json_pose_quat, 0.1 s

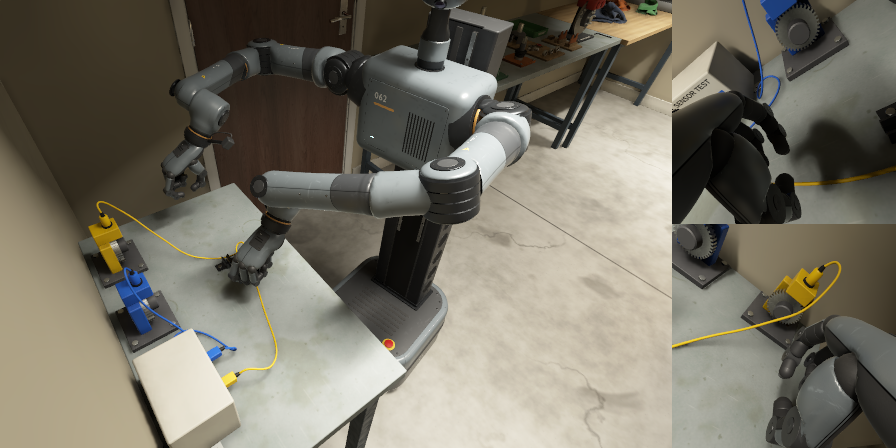R 516 -360 115, 0 -1 -100, 97 -23 0, 9, tips 17 29 108, 26 64 109, 6 44 75, -13 41 67. L 549 -75 49, 1 1 -100, -100 -3 -1, 9, tips 17 -29 107, 26 -64 109, 6 -44 75, -13 -40 67. Base. Camera 881 416 769, -57 -45 -69, -65 75 5
{"right": {"position": [0.516, -0.360, 0.115], "rotation": [0.001, 0.783, 0.622, -0.003], "gripper": 0.009, "thumb": [0.017, 0.029, 0.108], "index": [0.026, 0.064, 0.109], "middle": [0.006, 0.044, 0.075], "ring": [-0.013, 0.041, 0.067]}, "left": {"position": [0.549, -0.075, 0.049], "rotation": [0.008, -0.717, 0.697, -0.001], "gripper": 0.009, "thumb": [0.017, -0.029, 0.107], "index": [0.026, -0.064, 0.109], "middle": [0.006, -0.044, 0.075], "ring": [-0.013, -0.040, 0.067]}, "base": [0.000, 0.000, 0.000]}

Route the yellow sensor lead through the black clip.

{"right": {"position": [0.516, -0.359, 0.115], "thumb": [0.017, 0.028, 0.108], "index": [0.025, 0.065, 0.109], "ring": [-0.013, 0.040, 0.067]}, "left": {"position": [0.548, -0.076, 0.045], "thumb": [0.017, -0.028, 0.108], "index": [0.025, -0.064, 0.109], "ring": [-0.013, -0.040, 0.066]}}
